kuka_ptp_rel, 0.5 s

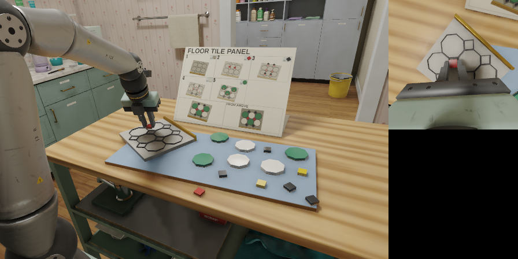R joints 21 3 32 114 1 45 -8, 498 86 62, 31 10 -95, 30 -95 0, 19. Torso joints 331. Camera -94 -420 411, 78 43 -45, 46 -89 -7

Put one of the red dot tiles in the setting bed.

PTP_REL {A1 -0.26, A2 1.02, A3 -0.17, A4 1.68, A5 -0.70, A6 -2.56, A7 0.37}
GRIP(0.0)
